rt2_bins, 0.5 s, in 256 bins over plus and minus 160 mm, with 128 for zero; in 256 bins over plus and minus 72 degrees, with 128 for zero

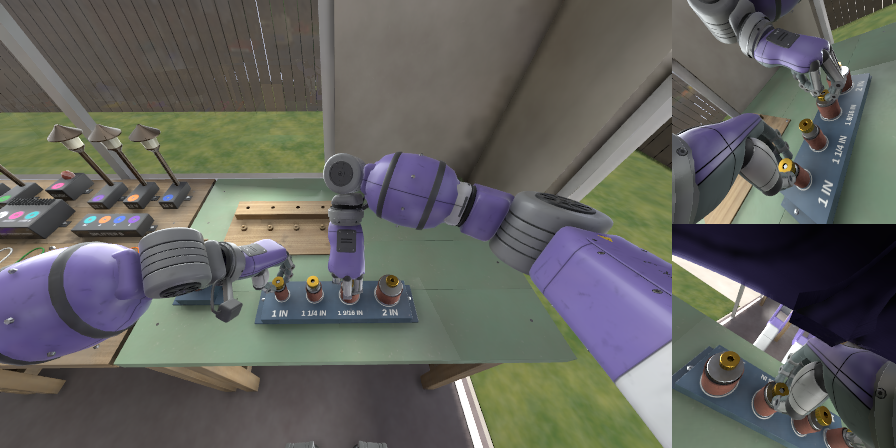R 378 -31 96, 1 0 -100, -100 4 -1, 16, tips 16 32 124, 24 63 125, 6 63 125, -10 41 57. L 377 124 95, 0 0 -100, -81 58 0, 16, tips 15 -32 124, 24 -63 125, 6 -63 125, -10 -41 57. Base. Head 0 48. Camera 151 0 528, 67 0 -74, 0 -100 0

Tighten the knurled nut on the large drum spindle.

0 128 128 128 129 128 92 250 128 128 128 128 128 128 128 128 128 127 129 127 129 128 128 128 128 92 252 128 128 128 128 128 128 128 128 128 128 127 128 128 128 128 128 128
